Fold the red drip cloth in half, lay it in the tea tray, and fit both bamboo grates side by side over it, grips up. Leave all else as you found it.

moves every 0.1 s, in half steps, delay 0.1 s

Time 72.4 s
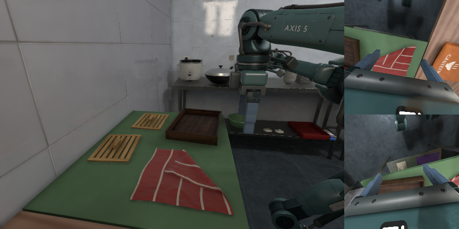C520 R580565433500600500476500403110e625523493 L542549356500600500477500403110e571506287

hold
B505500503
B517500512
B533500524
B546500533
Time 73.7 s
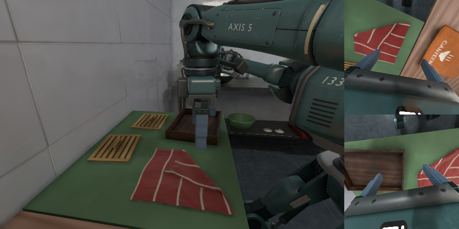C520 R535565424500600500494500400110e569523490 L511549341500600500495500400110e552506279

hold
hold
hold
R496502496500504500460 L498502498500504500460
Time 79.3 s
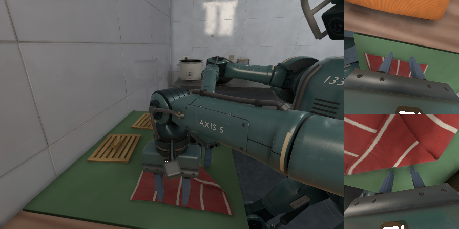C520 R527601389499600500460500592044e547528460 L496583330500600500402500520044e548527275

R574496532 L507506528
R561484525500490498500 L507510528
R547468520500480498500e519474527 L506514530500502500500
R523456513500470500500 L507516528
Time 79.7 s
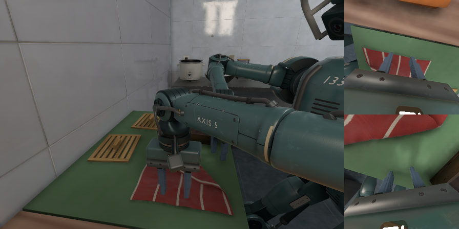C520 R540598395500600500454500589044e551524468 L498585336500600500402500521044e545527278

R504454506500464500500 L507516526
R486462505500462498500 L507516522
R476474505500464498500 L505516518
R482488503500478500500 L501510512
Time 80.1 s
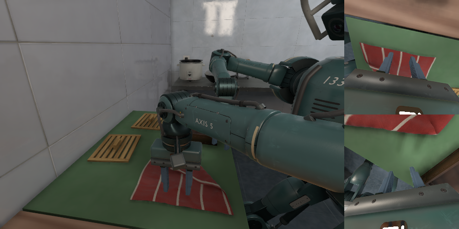C520 R539590397500600500432500573044e553521470 L499589341500600500402500521044e544529281

L500504504
hold
hold
hold
R478504503500484500500 L502506504
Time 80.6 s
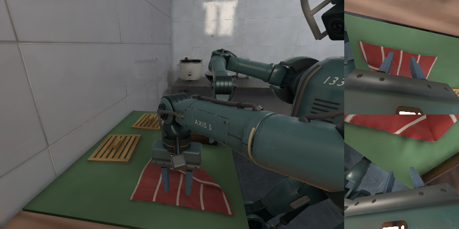C520 R538589397500600500430500571044e553521470 L499589341500600500402500521044e543529281

R456508506500468500500 L504512508
R442512507500462500500 L501516512
R440516507500462500500 L501516510
R438518507500460500500 L501514510
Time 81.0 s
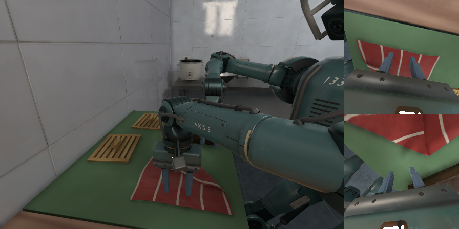C520 R527592398500600500414500552044e551524469 L499592343500600499402500521044e543531282

R438518507500462500500 L503514510
R442518507500464500500 L502514508
R450516505500468502500 L502512506
R464510504500476502500 L502508506
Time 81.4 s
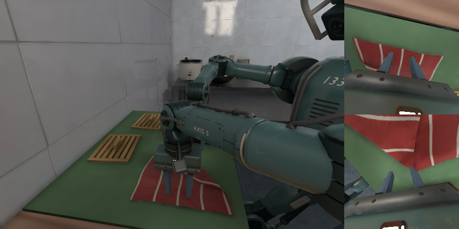C520 R515595399500600500404500528044e549528466 L500595345500600500402500521044e542532283

R476506503500486500500 L502506504e500494502
R488502501500494500500
R496502500
hold
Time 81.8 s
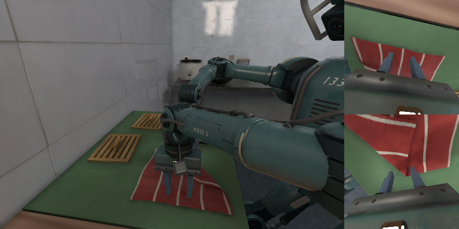C520 R512596399500600500402500521044e549529464 L500596346500600500402500521044e542531284

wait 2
R492500502 L490500501
R478500505e496496492 L478500505
R455502512e495498488 L457502512
R437502517 L441502515
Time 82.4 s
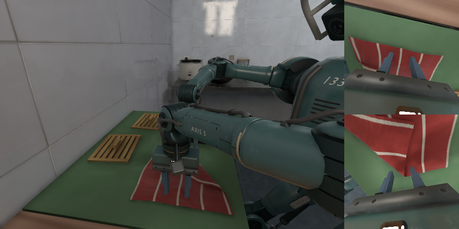C520 R508596400500600500402500521044e548529463 L497596346500600500402500521044e540532287

R425502520 L427502518500502502500
R419504522500502500500 L421504520
R431510519 L433510517
R451518514 L453518512500502500500
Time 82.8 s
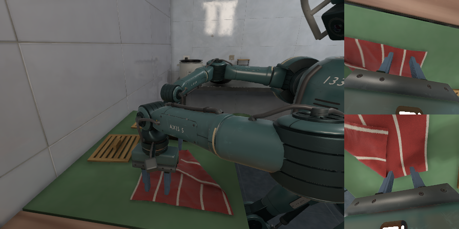C520 R493597404501600500403501522044e545532456 L482596350500600500402500522044e536535300

R474524507 L474522507
R492524502 L492524502
R500520500 L500520500
R500514500500500502492 L500516500500500502491
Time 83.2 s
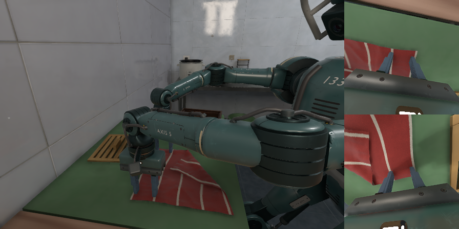C520 R488601405501600500403501522044e544534454 L477600351501600500403501523044e535537304

R500510500 L500510500
R500508500500500500490 L500506500500498500490
R500508500500500498490 L498506500500498500490
R500508500500500498490 L498506500500498500490
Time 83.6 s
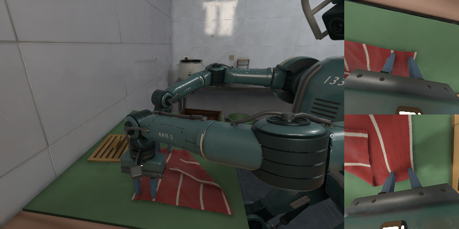C520 R488602405499600500403499522029e544535454 L477602351500600500402500522031e535538304

R502508500500498498490 L500506500500500500490
R504508500500498498490 L500506498500500498490
R504508500500498498491 L500506498500498498491
R502508500500500498492 L500506498500498500492
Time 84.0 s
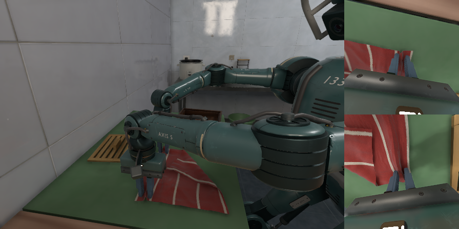C520 R488602405499600500402499521012e544535454 L477602351500600500402500522012e535538304

R502508500500500498495
L500506500500500500495
R500508502500498500500
hold
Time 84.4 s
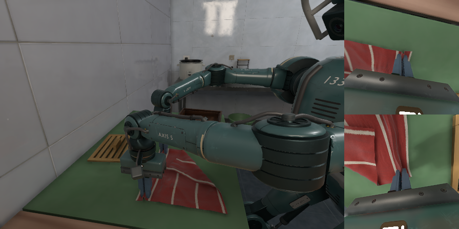C520 R488602405500600500402500521004e544535454 L477602351500600500402500521003e535538303

hold
R500496500 L500494500
R500482500 L500480498
R500452500 L500452498e500466498
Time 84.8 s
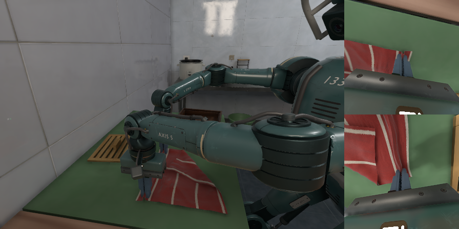C520 R488602405500600500402500520003e544535454 L477602351500600500402500521002e535538303

R504426500 L502426498
R506412500 L506410498498498500500
R508408498 L508408498
R514406497 L514406497
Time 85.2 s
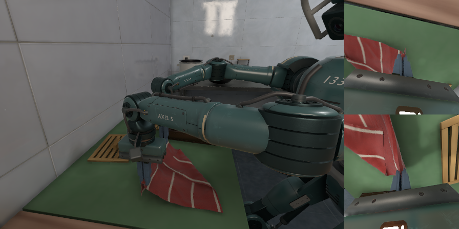C520 R489586405500600500402500521003e546526456 L478586351500600500402500521002e536528302

R522406495 L520406495
R528410493 L528410491e513452483
R537414490 L537414490e517452477
R547416488 L547418486e520456469
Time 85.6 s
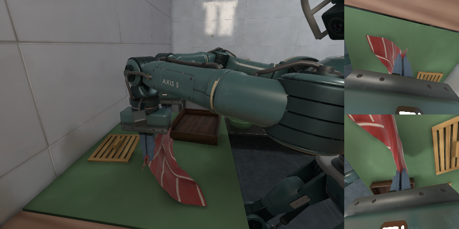C520 R494567404500600500402500521003e548516457 L483566350500600500402500521002e539518298

R555424487 L555424487e522464463
R567432483 L565430483e526466457
R577438480e525458515 L577438480e528470451
R583446478 L585448478e533476448
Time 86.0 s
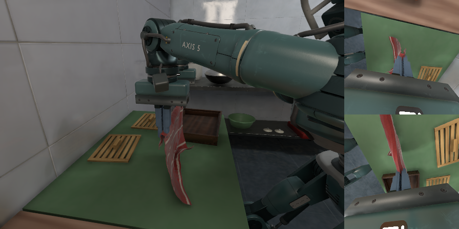C520 R505553402500600500402500520003e552510460 L494552347499600500402499521002e543512292

R589456476 L591456477e535480446
R593468477 L595468477e535486448
R597476477 L597476475e537490446
R591484477 L591484477e534496452
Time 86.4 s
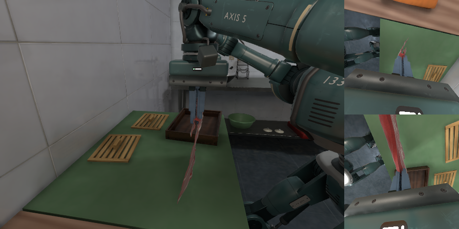C520 R523543397500600500402500520003e557503463 L513542342499600500402499521002e550508280

R581490480 L583490480e532498458
R559494485 L559496485
R537496490 L536498492
R516500495 L516500497
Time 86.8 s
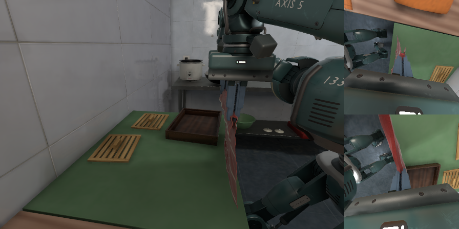C520 R540540393499600500402499520003e560499465 L529539338499600500402499521002e557507272

hold
hold
L500500500
hold
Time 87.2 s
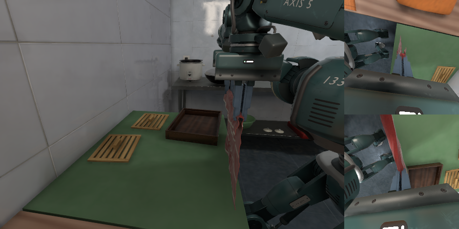C520 R542540392500600500402500520003e560498465 L531539338500600499402500521002e557507271

hold
hold
hold
hold
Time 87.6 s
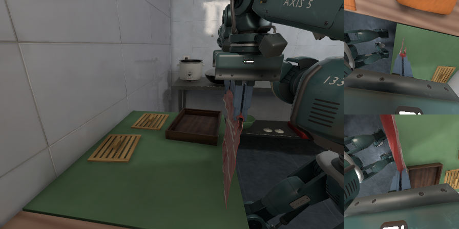C520 R542540392500600500402500520003e560498465 L532539338500600500402500521002e557507271

hold
hold
hold
hold
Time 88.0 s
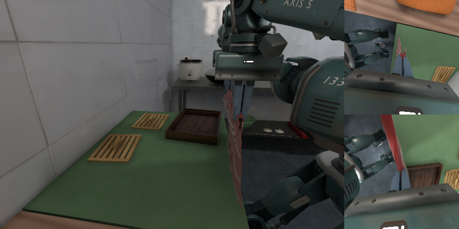C520 R542540392500600500402500520003e560498465 L532539338500600500402500521002e557507271

hold
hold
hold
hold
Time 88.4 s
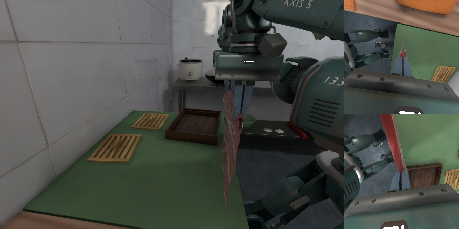C520 R542540392500600500402500520003e560498465 L532539338500600500402500521002e557507271

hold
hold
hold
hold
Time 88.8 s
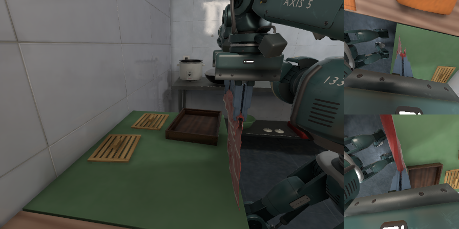C520 R542540392500600500402500520003e560498465 L532539338500600500402500521002e557507271

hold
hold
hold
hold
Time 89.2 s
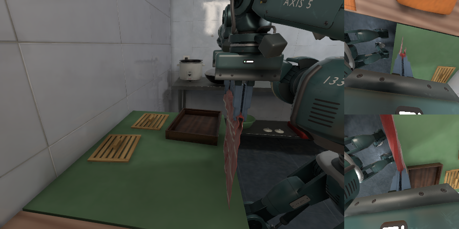C520 R542540392500600500402500520003e560498465 L532539338500600500402500521002e557507271

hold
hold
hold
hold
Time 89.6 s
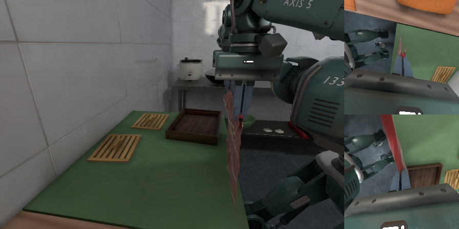C520 R542540392500600500402500520003e560498465 L532539338500600500402500521002e557507271

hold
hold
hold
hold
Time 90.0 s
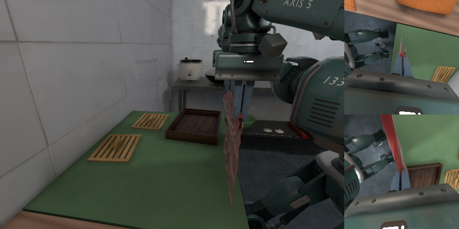C520 R542540392500600500402500520003e560498465 L532539338500600500402500521002e557507271

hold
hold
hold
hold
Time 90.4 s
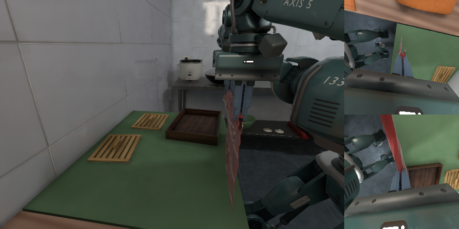C520 R542540392500600500402500520003e560498465 L532539338500600500402500521002e557507271

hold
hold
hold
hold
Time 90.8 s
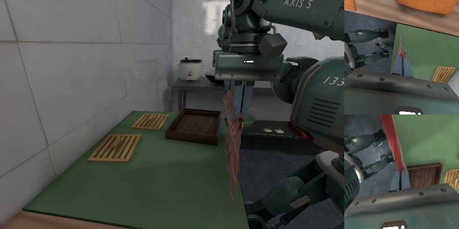C520 R542540392500600500402500520003e560498465 L532539338500600500402500521002e557507271

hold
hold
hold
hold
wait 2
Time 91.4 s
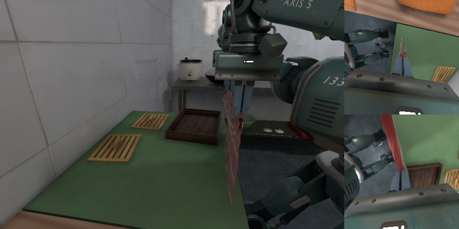C520 R542540392500600500402500520003e560498465 L532539338500600500402500521002e557507271

R498512502 L498512500
R492528502 L492528502
R482552505 L482554505
R472570507 L472570509
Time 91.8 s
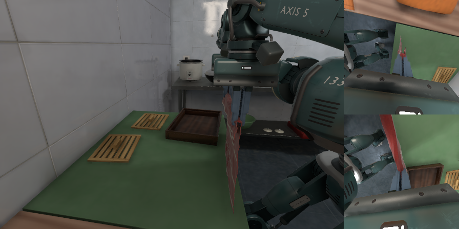C520 R541544393500600500402500521003e559500465 L530543338500600499402500521002e557508271

R455574512 L455572512e482528505
R441566515 L441566515e477522517
R431558519 L429558518502500500500e471522529
R425552520 L425552518e470520533
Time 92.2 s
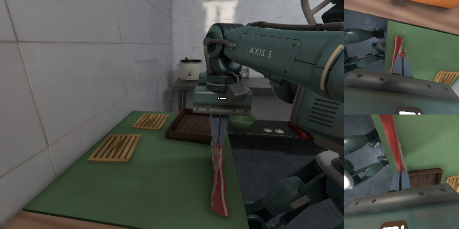C520 R529560396500600500402500521003e555510467 L518560341500600500402500521002e551515274

R425550520 L425550518e468522538
R423552520 L423552520e468524542
R425552518 L425552520
R427552518 L425552518
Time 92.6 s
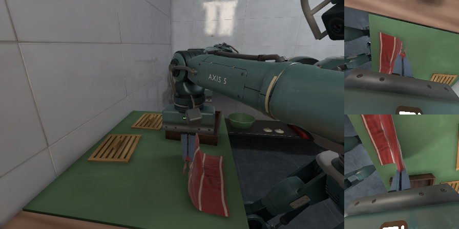C520 R513571400500600500402500521003e551517465 L502571345501600500402501521002e544520283

R429552518 L429552518
R431552519 L431552519
R435554517 L435552517
R437554517 L435554517
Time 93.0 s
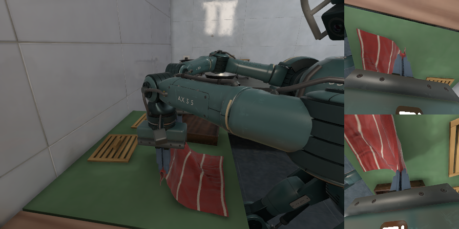C520 R499581403500600500402500520003e548522461 L489580348501600500402501521002e540525291

R439554515 L437554515
R441556515 L439556515
R451552512 L451550514498500502500e489522558
R465544510 L465544510
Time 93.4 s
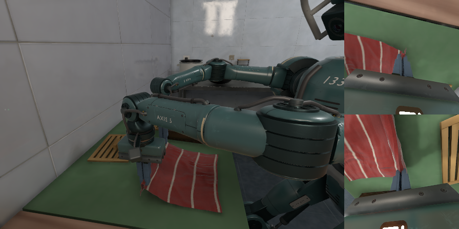C520 R487593406500600500402500521003e545530455 L476592351501600500402501521002e535533303

R484536505e495512486 L482534505
R496526500500502502527e498504496 L496526500502500500528
R502514498 L502514498
R502504500500500500500 L502504500500500500500
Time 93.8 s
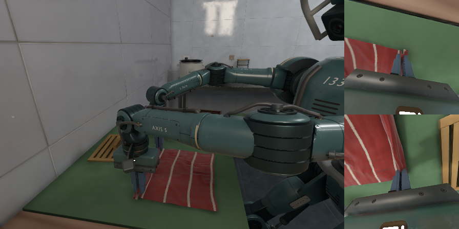C520 R484600407500600500402500521003e544534452 L473599352500600500402500521016e534537309

hold
hold
L500500500
hold
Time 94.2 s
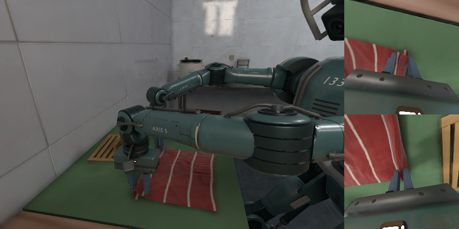C520 R484600407500600500402500521019e544534452 L473599352500600500402500521030e534537309

hold
hold
hold
R500500500500500500514 L500498500500500500514
R500490500 L500490500
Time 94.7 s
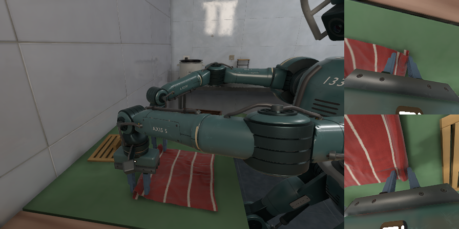C520 R484600407500600500402500521034e544534452 L473599352500600500402500521032e534537309

R502478498 L502478500
R508460498 L508460498
R516452497 L516452495
R541462490 L541462490
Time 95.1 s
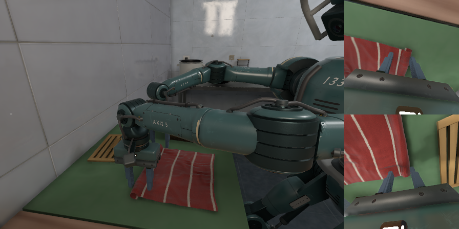C520 R485593406500600500402500521044e544530454 L475592352500600500402500521044e535533306

R565484483 L565484483
R571508482 L573510482
R563524483 L567524483e517500441
R547530488 L549530488e512500463
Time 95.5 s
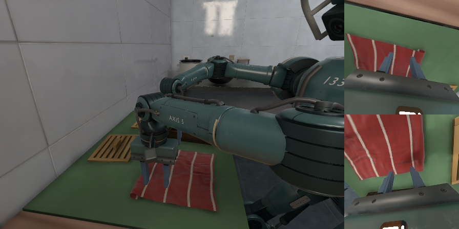C520 R499593403499600500402500521044e547528461 L488592349500600500402500521044e538532292

R526522493 L526522493
R510512499 L510512497
hold
L500500500
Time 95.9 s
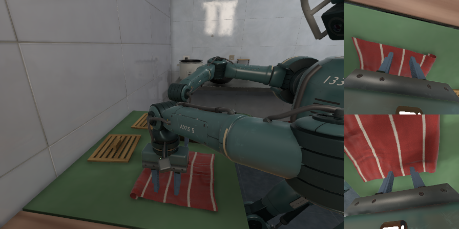C520 R502596402500600500402500521044e547529462 L492595348500600500402500521044e539532290

hold
R500502500 L500502502
R502510502 L498510504502502500500
R504520504500502500500 L496520506
R504526506 L496526506500502500500
R502526506500502500500 L498528506
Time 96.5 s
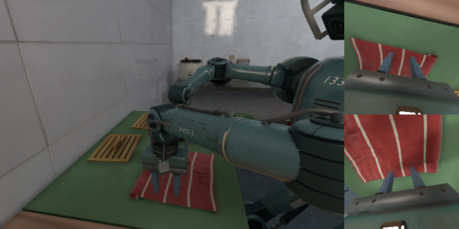C520 R503598403500600500402500522044e548530462 L491597348500600501402500522044e539533290

R500522504 L498524504500502500500
R500518502500502500491 L498516502500502500491
R500510500500500500500 L500508500500500500500
R500508500500498500490 L500506500500498500490
